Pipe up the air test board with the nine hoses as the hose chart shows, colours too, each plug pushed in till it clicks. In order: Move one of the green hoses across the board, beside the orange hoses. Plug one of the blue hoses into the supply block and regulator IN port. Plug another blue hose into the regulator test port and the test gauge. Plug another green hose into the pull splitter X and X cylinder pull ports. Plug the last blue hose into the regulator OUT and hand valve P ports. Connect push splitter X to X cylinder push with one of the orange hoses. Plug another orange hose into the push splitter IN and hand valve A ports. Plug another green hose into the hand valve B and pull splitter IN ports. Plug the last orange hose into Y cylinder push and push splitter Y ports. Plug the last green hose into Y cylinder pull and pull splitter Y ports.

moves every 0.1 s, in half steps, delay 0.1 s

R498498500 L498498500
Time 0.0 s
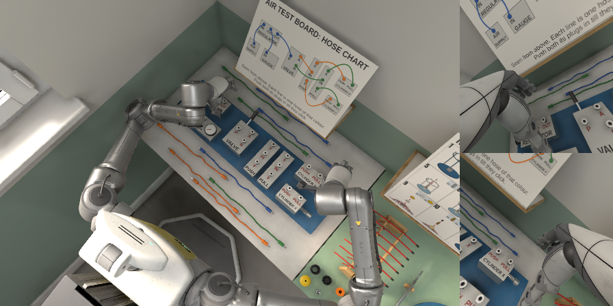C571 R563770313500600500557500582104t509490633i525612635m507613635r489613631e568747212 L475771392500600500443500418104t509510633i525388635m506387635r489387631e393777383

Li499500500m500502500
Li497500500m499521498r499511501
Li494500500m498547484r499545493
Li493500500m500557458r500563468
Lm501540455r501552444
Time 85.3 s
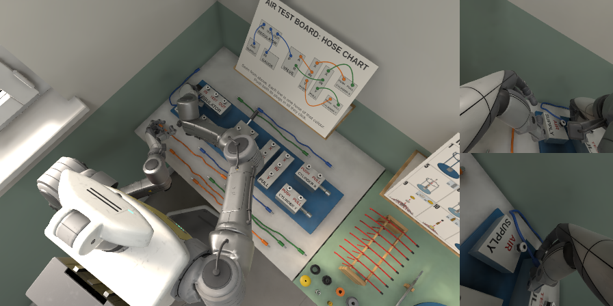C571 R442815418537588528440500580008t517534622i518568624m507547578r489543571e494734325 L416798381547548574584500446011t517469622i518429624m507453580r489456571e338785291

Rt501504500i501495500
Ri501495500
Rt501504501i501495500
Rt500503499i500496498
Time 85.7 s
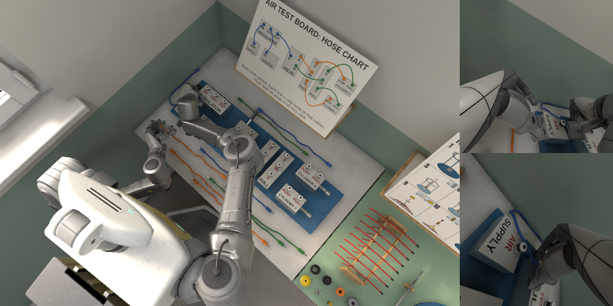C571 R442815418537588528440500580003t517537622i519565624m507547580r489543571e494734325 L416798381547548574584500446011t517469622i518429624m507453580r489456571e338785291

Rt501514495i502486492m500500498r500501497
Rt503523489i505477485m500500496r500500497
Rt503527487i506475484r500500497
Rt503527486i505476485m500500497r500500497
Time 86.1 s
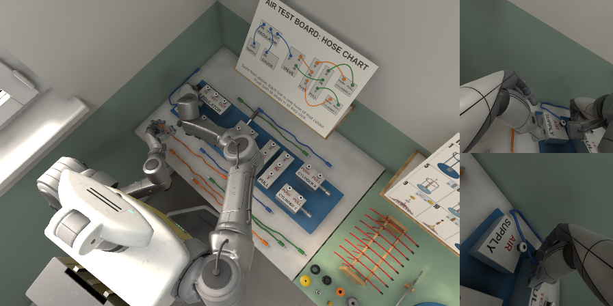C571 R442815418537588528440500580000t518539622i519561622m507547577r489544569e494734325 L416798381547548574584500446011t517469622i518429624m507453580r489456571e338785291

Rt503527487i505477486m500500497r500500497
Rt503527487m500500497r500500497
Rt503527487m500500497r500501497
Rt503527487m500500497r500501497
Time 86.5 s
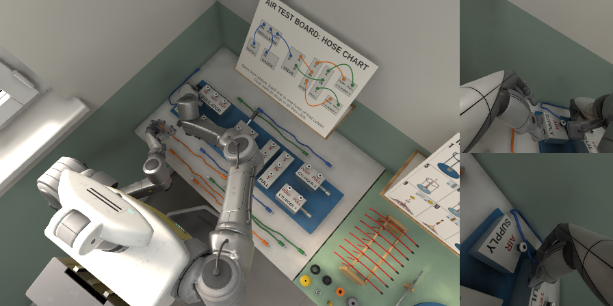C571 R442815418537588528440500580000t518539622i519561622m507547573r489544565e494734325 L416798381547548574584500446011t517469622i518429624m507453580r489456571e338785291

R500492498t503527487m500500497r500501497
R500478498t503527487m500500497
R500462498502500500500t503527487m500501498r500501498
R502448498t503527487m500501498
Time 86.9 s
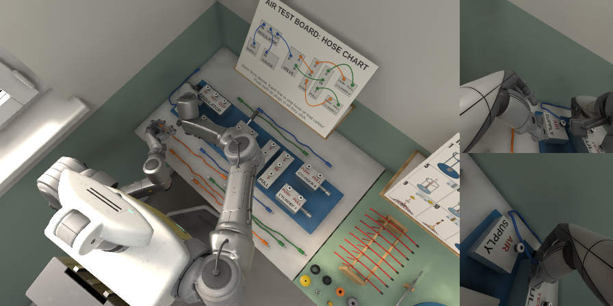C571 R441812418537588529440500580000t518539622i519561622m507547569r489545562e495733325 L416798381547548574584500446011t517469622i518429624m507453580r489456571e338785291

R501438496506500499500t503527486m500501499r500502499
R503426496515500497500t503527486m500501499e531468506
R501420496521500496500t503527486e532470504
R502418498522500494500t503527486e530468502
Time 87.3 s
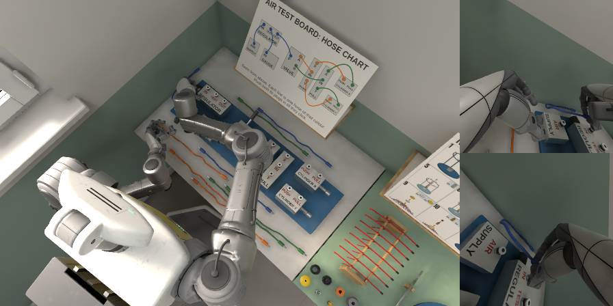C571 R442799418538586535439495579000t518539622i519561622m507548568r489547560e500727326 L416798381548548574584500446011t517469622i518429624m507453580r489456571e338785291

R502418498522500494500t503527486e526472501
R502418498521500496500t503527486e524470503
R505418497519500496500t503527486
R503418496519500496500t503527486i505477486
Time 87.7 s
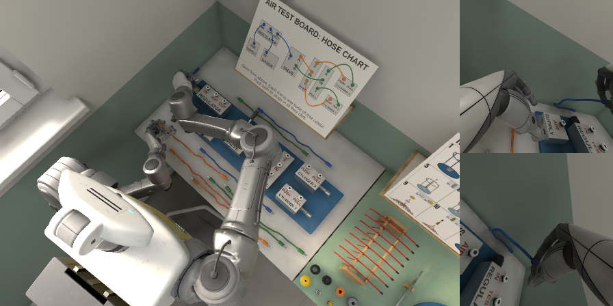C571 R442782419541578547439484578000t518539622i519561622m507549568r489547560e507721327 L416798381548548574584500446011t517469622i518429624m507453580r489456571e338785291

R502418498519500496500t503527486
R502420498519500496500t503527486e514468503
R504418499519500496500t503527486e513460505
R503418496519500496500t503527486
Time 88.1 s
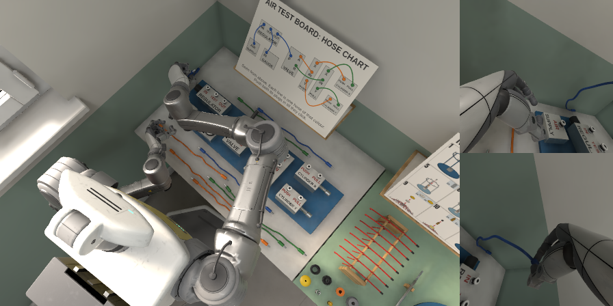C571 R443765419543570558438476575000t518539622i519561622m507549568r489547560e511714327 L416798381548548574584500446011t517469622i518429624m507453580r489456571e338785291

R501418496517500495500t503527486
R501418496517500495500t503527486
R501418496517500495500t503527486i505477487e508466502
R503418496519500496500t503527486e508462502
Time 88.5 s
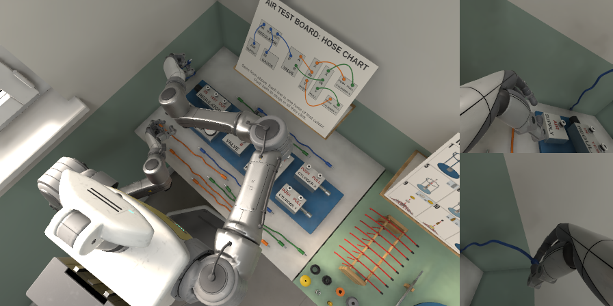C571 R443750419544562565437470572000t518539622i519561622m507549568r489547560e513707328 L416798381547548574584500446011t517469622i518429624m507453580r489456571e338785291

R501418496519500496500t503527486e506464501
R501420494519498496500t503527486i505477486e506468501
R499420494517498497500t503527486e506466501
R499420494517500497500t503527486e502466502
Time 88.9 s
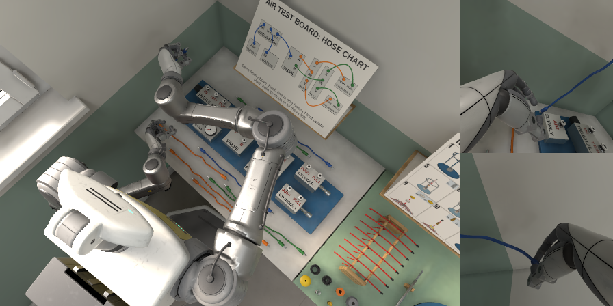C571 R443731419545550574436461566000t518539622i519561623m507549568r489547560e515700328 L416798381548548574584500446011t517469622i518429624m507453580r489456571e338784291

R499424494515500497500t503527486e504466503
R500430492511500498500t503527486e502464498
R500440492t503527486
R499446494t503527486
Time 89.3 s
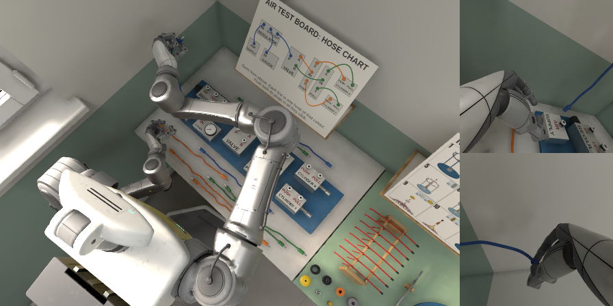C571 R443716418546543578435457562000t518539622i519561623m507549568r489547560e516692328 L416798381547548574584500446011t517469622i518429624m507453580r489456571e338785291

R499458494t503527486
R499466494t503527486
R499478496t503527486
Rt503527486i505477487
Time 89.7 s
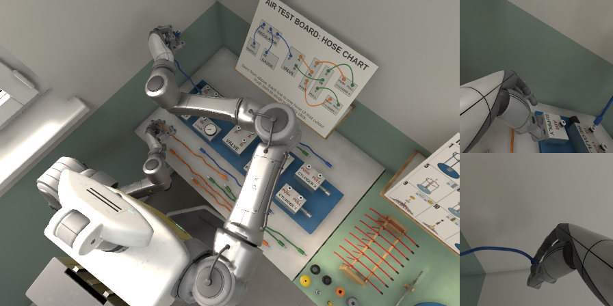C571 R443709418546543578435457563000t518539622i519561623m507549568r489547560e517687328 L416798381547548574584500446011t517469622i518429624m507453580r489456571e338785291

Rt503527486
R501498496t503527486
Rt503527485
Rt503527485
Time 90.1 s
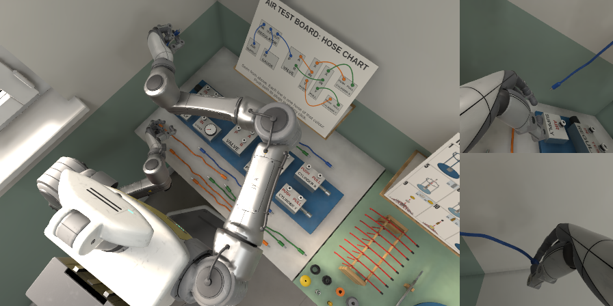C571 R443708418546543578435457562000t518539622i519561623m507549568r489547560e517687328 L416798381547548574584500446011t517469622i518429624m507453580r489456571e338785291

Rt503527485
Rt503527485
Rt503527485
Rt503527485
